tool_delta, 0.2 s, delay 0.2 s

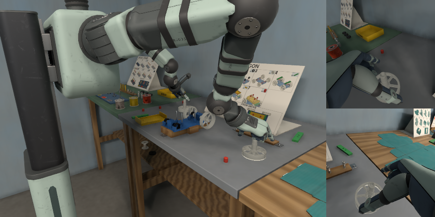R 289 301 655, 28 80 53, 88 1 -47, 60, tips 12 -11 103, 13 86 105, 6 37 62, -9 34 55. L 112 301 1197, 58 79 18, 30 0 -96, 60, tips 13 10 103, 13 -88 104, 5 -36 62, -8 -34 55. Base. Camera 374, -1 28 96, 100 4 0

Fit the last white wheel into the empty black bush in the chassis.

R495498514501500498500t500500500i500502499m500500500r500500500 L500500500500500500501t500500500i500499500m500500500r500500500 B500500500
